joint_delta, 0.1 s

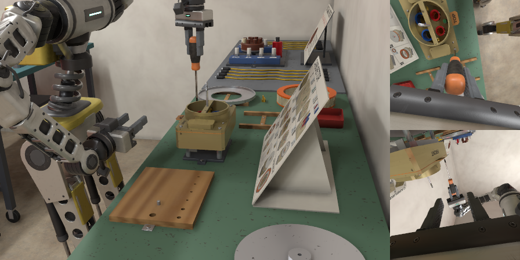R joints 62 75 -126 113 -150 -60 8, 267 -158 151, 25 96 15, -97 25 -1, 48. L joints 135 29 -126 115 -57 68 128, 371 111 280, 0 0 -100, -88 47 0, 29. Torso joints 471. Base. Camera 693 -1163 529, -24 90 -36, 97 24 -4

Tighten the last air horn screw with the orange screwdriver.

R500500500500500500500500 L497496491504494487538485 B500500500
